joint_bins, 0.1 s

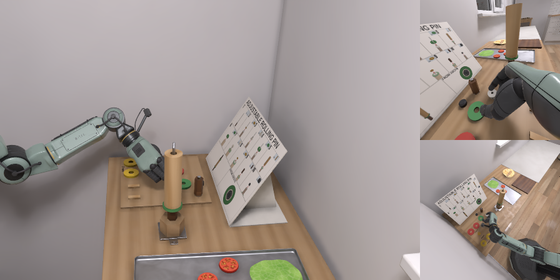R joints 3 27 86 -45 -81 110, 760 -193 876, 65 -17 -74, -24 -97 1, 28, tips 20 23 149, 20 88 150, 8 52 90, -13 48 80. Torso joints 564. Camera 192 -1276 1643, 49 74 -46, 85 -52 6

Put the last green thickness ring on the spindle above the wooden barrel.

126 130 122 126 129 131 61 128 128 128 128 128 128 128 128 128 128 128 128 128
